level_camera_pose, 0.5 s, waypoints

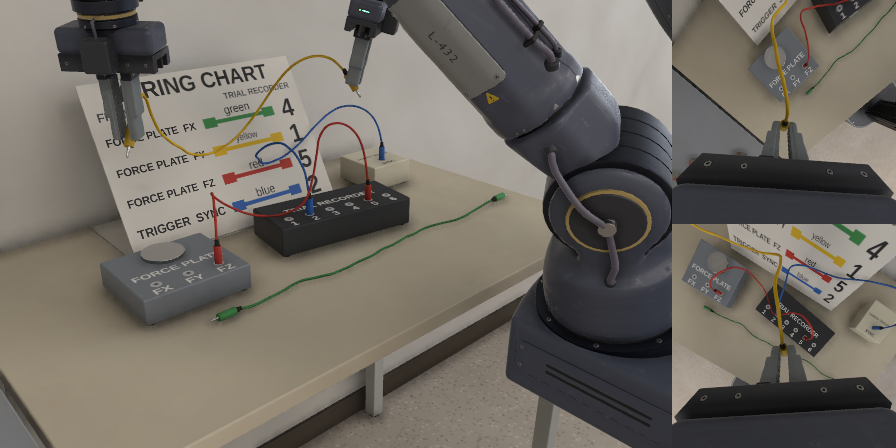R 28 205 1037, -23 97 5, 23 0 97, 10. L -249 211 766, 1 100 9, 99 0 -15, 10. Base. Camera 488, 0 40 92, 100 1 0
R507551509477597505523500597010 L438553442501600509599500485010 B500500500

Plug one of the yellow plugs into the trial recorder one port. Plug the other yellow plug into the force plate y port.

R485569503452579536560500580000 L445574456493588547599500515000
